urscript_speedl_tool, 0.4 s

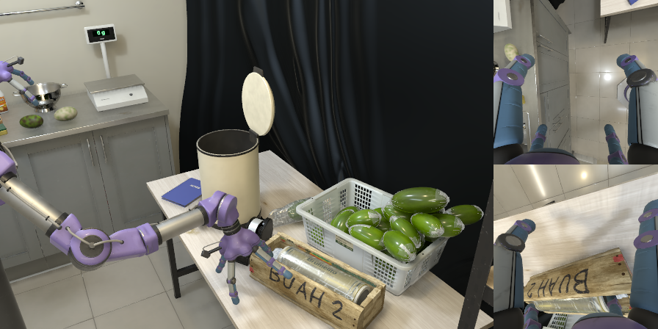R -22 1003 1136, 32 94 -11, 52 -7 85, 195, tips 0 -109 179, 144 0 159, 1 114 177, -144 0 159. L -978 580 1765, 13 92 37, 93 2 -37, 195, tips 0 110 179, 110 0 179, 0 -110 179, -110 0 179. Camera 1812, -2 46 89, 100 4 0

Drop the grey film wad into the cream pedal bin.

speedl(in_tool([0.006, -0.090, -0.022, 0.06, 0.13, 0.10]), a=5) # right
rq_move(11) # right
set_thumb([0.000, 0.000, 0.000]) # right
set_index([0.000, 0.000, 0.000]) # right
set_middle([-0.002, -0.010, 0.004]) # right
set_ring([0.000, 0.000, 0.000]) # right
speedl(in_tool([0.000, 0.000, 0.000, 0.00, 0.00, 0.00]), a=5) # left
rq_move(0) # left
set_thumb([0.000, 0.000, 0.000]) # left
set_index([0.000, 0.000, 0.000]) # left
set_middle([0.000, 0.000, 0.000]) # left
set_ring([0.000, 0.000, 0.000]) # left
